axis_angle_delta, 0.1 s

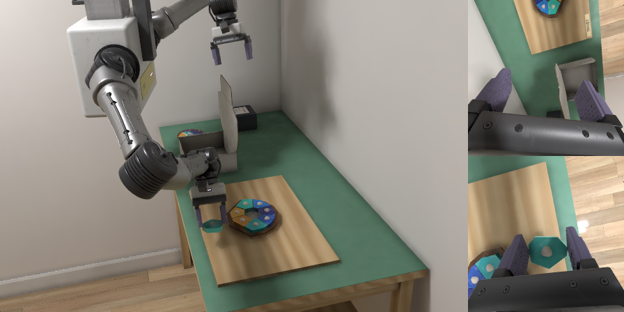R 300 -366 96, 12 -56 -82, -98 -21 0, 56. L 369 10 456, 13 -24 -96, -96 20 -18, 94. Base. Camera 437 -1509 877, -5 89 -45, 100 3 -5

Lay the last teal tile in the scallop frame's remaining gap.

right position: 1.7 1.7 0.6; rotation: -0.03 -0.02 1.00 12.8; gripper: 4.8
left position: 0.0 0.0 0.0
base: 0.0 0.0 0.0
